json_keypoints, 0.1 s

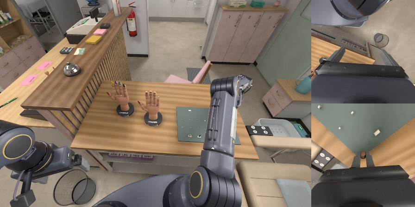R 459 -633 40, 0 0 -100, 83 56 0, 16. L 221 213 292, 0 0 -100, 0 100 0, 110. Camera 47 -23 739, 63 -18 -76, -27 -96 0
{"right": {"points": [459.0, -633.1, 160.1, 444.2, -643.0, 40.1, 473.7, -622.9, 40.1]}, "left": {"points": [221.0, 212.3, 412.0, 220.7, 277.5, 292.1, 220.7, 147.5, 291.9]}}

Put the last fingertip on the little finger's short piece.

{"right": {"points": [464.5, -593.6, 190.9, 457.1, -600.3, 70.9, 471.4, -586.4, 70.9]}, "left": {"points": [221.0, 212.5, 411.9, 220.7, 277.5, 291.9, 220.7, 147.5, 292.0]}}
